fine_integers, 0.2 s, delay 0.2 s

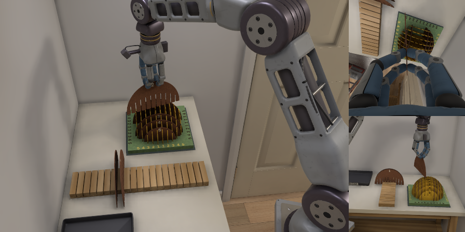R 836 -316 258, 1 -3 -100, 60 -80 3, 0, tips 18 -7 146, 18 6 145, -18 6 145, -18 -7 146. Base. Camera 566 536 854, 17 -75 -64, -97 -23 0
83559,-31582,25780,29531,9895,28,0,1836,-680,14588,1842,614,14536,-1842,619,14531,-1842,-670,14590,0,0,0

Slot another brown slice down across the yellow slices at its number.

83009,-35221,23775,30509,5885,19,0,1836,261,14160,1842,-830,13850,-1842,-738,13856,-1842,899,13836,10,0,0
